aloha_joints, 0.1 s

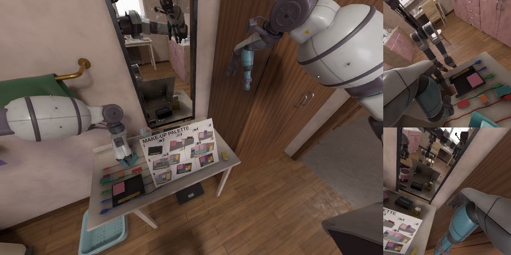R joints 81 64 -40 121 -112 96 -135, 614 -322 535, 0 0 -100, 100 0 0, 119, tips 21 -14 152, 30 130 154, 6 130 155. L joints 109 45 -119 100 115 -75 -119, 576 228 175, 18 4 -98, 95 27 18, 12, tips 24 -35 133, 27 -79 136, 8 -55 79. Torso joints 538. Base. Camera 147 -18 759, 70 -16 -70, -22 -97 0
[1.901, 0.791, -2.076, 1.747, 2.005, -1.317, -2.083, 0.10, 0.024, -0.035, 0.133, 0.027, -0.079, 0.136, 0.008, -0.055, 0.079, 1.420, 1.121, -0.693, 2.116, -1.954, 1.676, -2.355, 1.00, 0.021, -0.014, 0.152, 0.030, 0.130, 0.154, 0.006, 0.130, 0.155, 0.538, 0.000, 0.000, 0.000]

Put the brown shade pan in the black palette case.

[1.825, 0.796, -2.107, 1.759, 1.944, -1.242, -2.109, 0.00, 0.026, -0.044, 0.130, 0.028, -0.069, 0.131, 0.008, -0.056, 0.079, 1.417, 1.121, -0.695, 2.116, -1.955, 1.675, -2.354, 1.00, 0.021, -0.014, 0.152, 0.030, 0.130, 0.154, 0.006, 0.130, 0.155, 0.539, 0.000, 0.000, 0.000]
